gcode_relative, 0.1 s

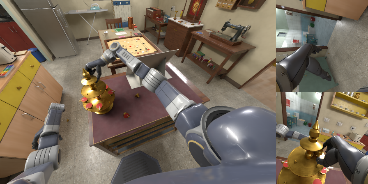R 589 97 1058, -35 43 -83, 17 90 40, 23, tips 15 21 124, 15 74 126, 7 44 74, -10 40 66, -21 39 60. L 431 468 761, -64 1 -77, -1 -100 0, 96, tips 15 12 123, 21 -106 124, 4 -106 125, -13 -107 122, -28 -104 102. Base. Head -20 50. Camera 107 -25 1438, 60 -22 -77, -34 -94 0

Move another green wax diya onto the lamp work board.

T1 G91 G1 X-2.3 Y0.3 Z-1.1 A0.0 B0.0 C0.0 S22.6
